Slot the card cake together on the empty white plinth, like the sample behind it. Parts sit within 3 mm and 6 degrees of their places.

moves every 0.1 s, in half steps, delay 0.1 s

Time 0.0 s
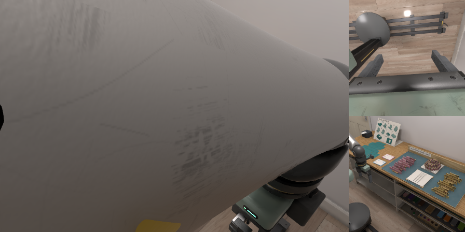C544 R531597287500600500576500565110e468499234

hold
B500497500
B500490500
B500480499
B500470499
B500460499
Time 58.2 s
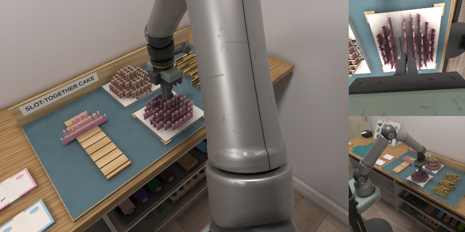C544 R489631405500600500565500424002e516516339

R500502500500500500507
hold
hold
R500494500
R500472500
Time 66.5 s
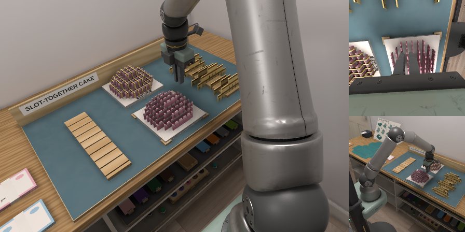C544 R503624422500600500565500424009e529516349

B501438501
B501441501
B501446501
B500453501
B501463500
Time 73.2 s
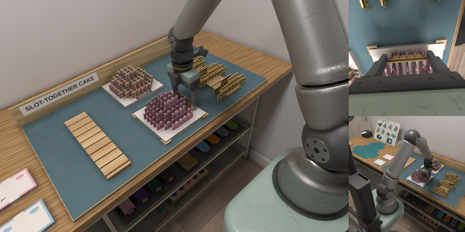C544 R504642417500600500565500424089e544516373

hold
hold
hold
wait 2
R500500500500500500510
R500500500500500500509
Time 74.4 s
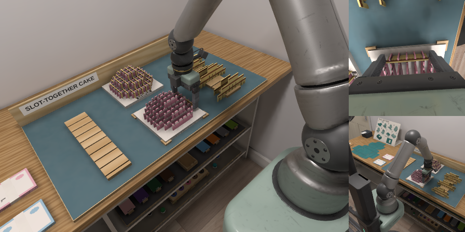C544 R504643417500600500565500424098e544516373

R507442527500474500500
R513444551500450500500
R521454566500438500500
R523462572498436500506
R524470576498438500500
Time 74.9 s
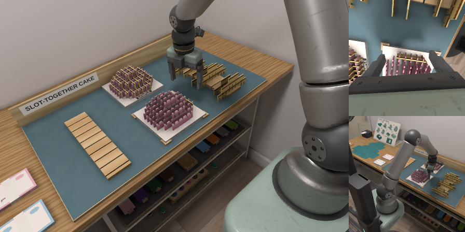C544 R507628429500600500589500454098e553514374

R524478580500438500500
R528490580500436500500
R530500581500436500500e533538553
R532516577502438500500
R533532571502438500500
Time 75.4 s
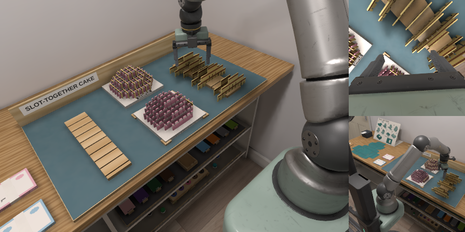C544 R515625451500600500599500514104e561524388

R530548557500438500500
R527556546500442500500
R521552530500454500500
R514542515500466502500
R507522507502482502500
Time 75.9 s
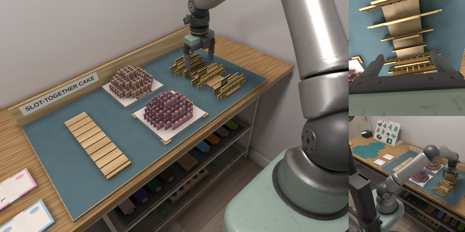C544 R521637464500600499581500559104e565535398

R502506502
hold
hold
R500524500
R498544498
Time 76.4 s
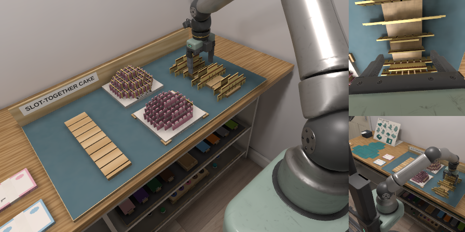C544 R522640465500600500576500565104e566536399

R498538500
R498520500500500500480
R500508500
hold
hold
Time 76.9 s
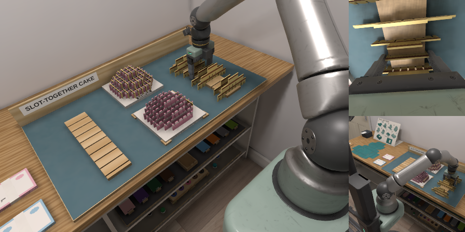C544 R522647465500600500576500565089e565540401

R500494500
R500468500500500500494
R498442496500502500500
R486430477500514500500e501458470
R472430457500528498500e490450459
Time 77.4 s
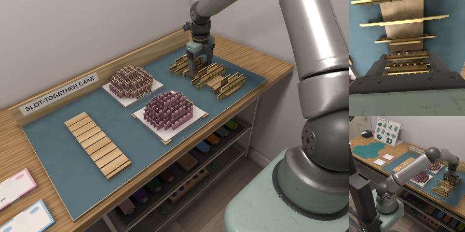C544 R522640464500600500577500564089e566536399

R455446430500544498500e475444450
R439466412498556500500
R436476404498560500500
R436478402500560500500
R434480402500562500500
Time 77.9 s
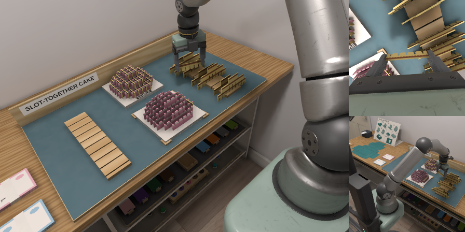C544 R509627444500600500597500526089e558521385

R434482404498562500500
R434484404500560500500
R436484402500560500500
R436486402500562500500
R434488404500562500500e471484453
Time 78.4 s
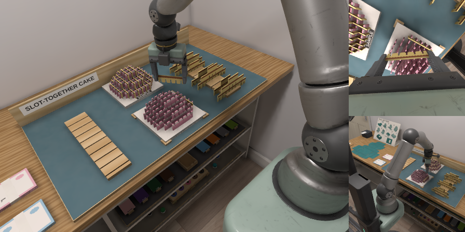C544 R489622414500600500592500462089e545511365

R434494402500560500500
R441504409498556500500
R460536442498536502500
R484566479500516502500
R498568498
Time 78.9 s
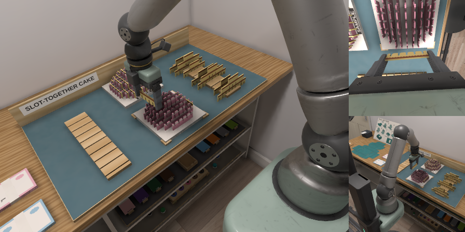C544 R475624393500600500567500426089e538510358

R500550500
R502526500
hold
hold
hold
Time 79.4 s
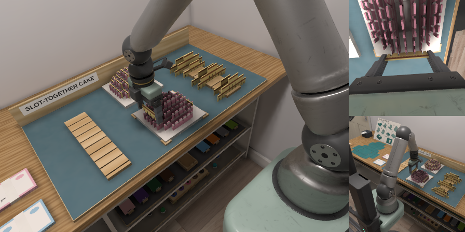C544 R475635392500600500565500424089e533514361

R500502500
R498506500
R498516500
R500524500
R502526500
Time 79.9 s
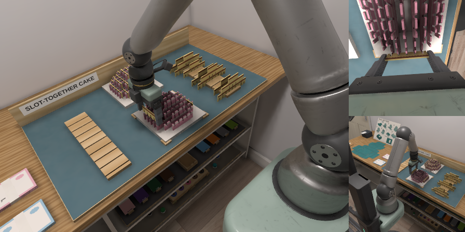C544 R475638392500600500565500424089e532515362

R500522500
R498520500
R500520500
R500512500
hold
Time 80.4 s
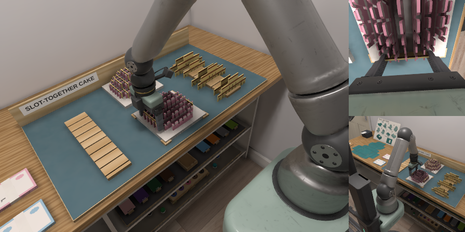C544 R475644392500600500565500424089e529518364

R500500500
hold
R500500500500500500510
R500500500500500500509
hold
hold
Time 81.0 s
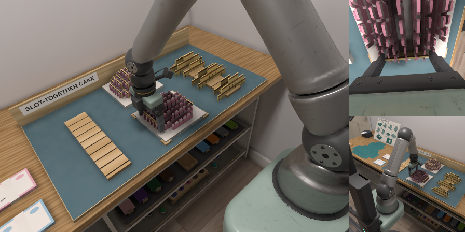C544 R475644392500600500565500424098e529518364

R500494500
R500472500
R502448502500498500500
R515432509500488500500e543472488
R530426519500474500500
R560442540500458498500
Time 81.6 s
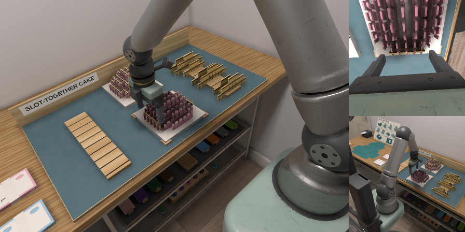C544 R476634393500600500568500427098e535513361

R584466556500444498500
R597484565498440500500
R599494565498438500470
R599500567500438500500
R599504567500438500500
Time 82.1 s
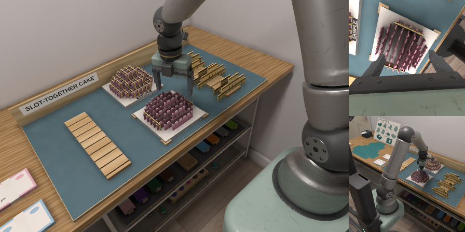C544 R501624410500600500597500475073e555508364

R599508565500436500500e557506531
R597514567500438500500e558512535
R595518569502438500500e554516537
R591520565502440498500e552520537
R580524558500446498500
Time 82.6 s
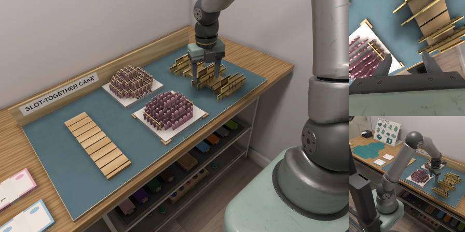C544 R526627427500600500596500529068e567510372

R569526551500452500500
R550522537500464500500
R533516525500476500500
R515510515502488500500
hold
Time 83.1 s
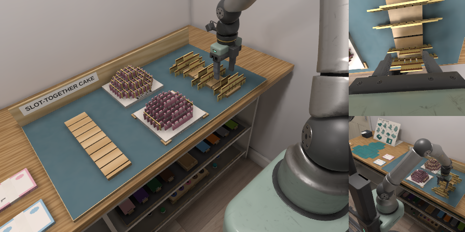C544 R542633440500600499577501564068e578516380

hold
hold
R500522498
R500542498
R500538500
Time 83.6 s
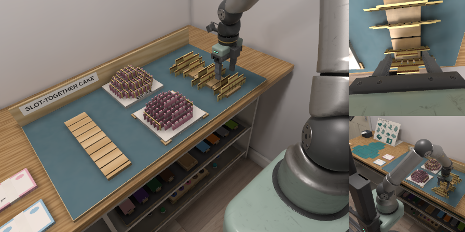C544 R543636440500600500576500565068e578517381

R498520500500500500480
hold
hold
hold
R500494500
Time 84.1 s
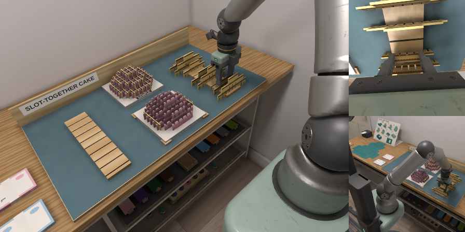C544 R543641440500600500576500565053e577520384

R500470500500500500493
R500440500500504500504
R491424495500528500500
R477424486500554500500
R458432478500564500500
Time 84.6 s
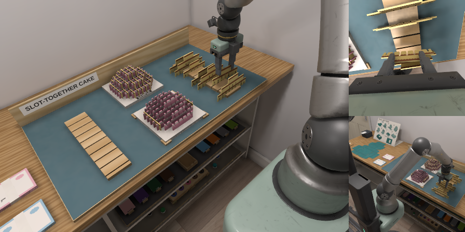C544 R541628439500600500585500553053e576514378

R445444469498564500500
R434460464498564500500e467482467
R430472461500566500500e467486473
R425482457500566500500
R425492457500564500500
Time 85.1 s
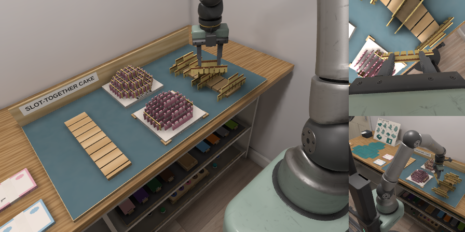C544 R522615428500600500599500486053e565507365

R427502457500564500500
R427510457500566500500
R429520457500566502500
R438528460500560502500
R459534470500542500500
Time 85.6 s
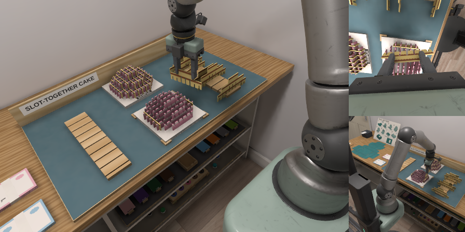C544 R503619416500600500573500431053e553507362

R480532484500522500500
R493520495
R500506498500502500500
hold
hold
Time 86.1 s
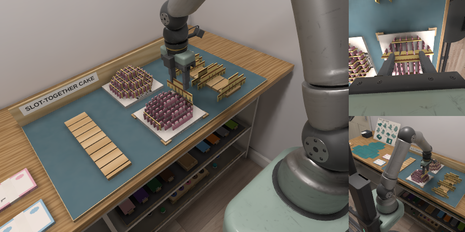C544 R500623414500600500565500424053e550508363

R500502502
R500508500
R500528500
R500546500
R500546500
R500538498
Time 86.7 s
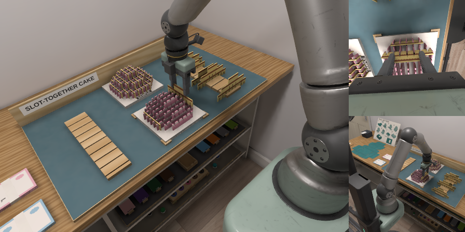C544 R500630414500600500565500424053e548510366

R500534500e494514521
R500532502
R500518500
hold
R500500500
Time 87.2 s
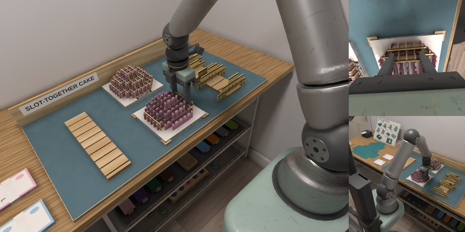C544 R500638414500600500565500424053e546514371

hold
hold
R500500500500502500510
R500500500500502500509
hold
hold
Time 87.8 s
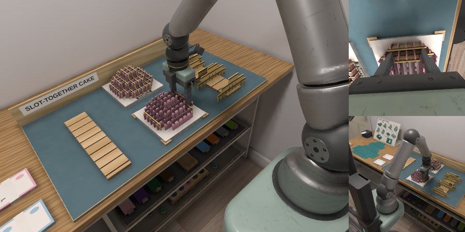C544 R500638414500600500565500424063e546514371

R500486500
R500460500
R510448515500484500500
R526456542500458500500
R536472565498442500500
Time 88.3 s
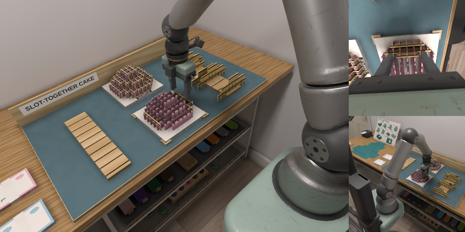C544 R502629417500600500572500430062e551511369

R535486575500438500500
R530498579500436500506
R524502582500436500500e530536555
R522508584500438500500e528540560
R522510582500438500500e524544558
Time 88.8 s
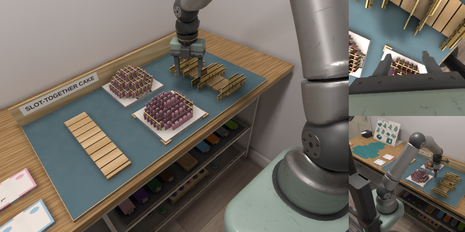C544 R509627436500600500598500478068e558517379

R518514583500436500500
R516516583502436500500
R516518581502438500500
R516518579500440500500
R513516567500448500500
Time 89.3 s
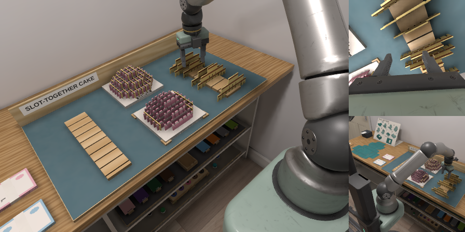C544 R515631459500600500593500538068e563531395

R509514549502460500500
R505508530502474500500
R501504514
hold
hold
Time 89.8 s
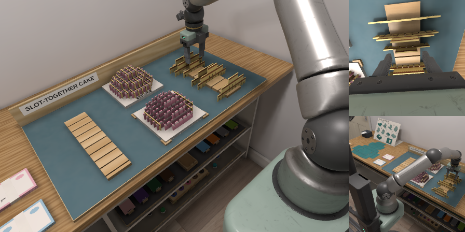C544 R517634471500600500576500565068e564541402

hold
hold
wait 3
R500522498
R500542498
R498538500
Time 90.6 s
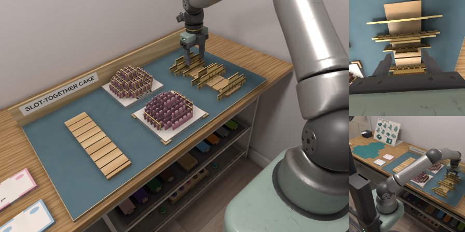C544 R517637471500600500576500565068e564541402

R500518502500500500480
R500508500
hold
hold
R500498500
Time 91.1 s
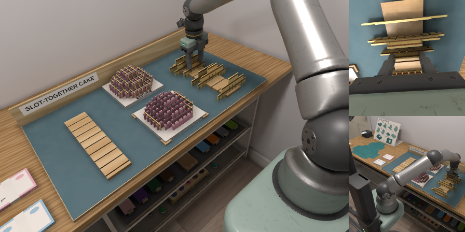C544 R517641471500600500576500565053e563544404

R500472500500500500493
R498440496500500500504e511474485
R485418473500506500500
R473414448500518500500
R458424420500538500500
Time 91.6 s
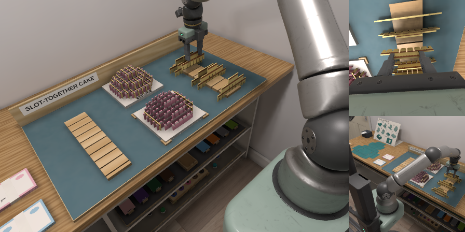C544 R514627467500600500579500562053e564537400

R450442404498556500500
R445456395498564500500
R445464393500566500500
R443472391500566500500e473452434
R443480391498566500500
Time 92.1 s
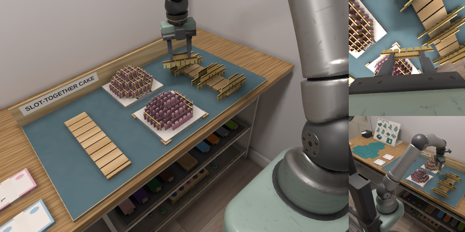C544 R500613439500600501599500511053e558518381

R443488389498566500500
R441494387500566500500
R443504389500566500500
R445514393500564500500
R453532410498558500500
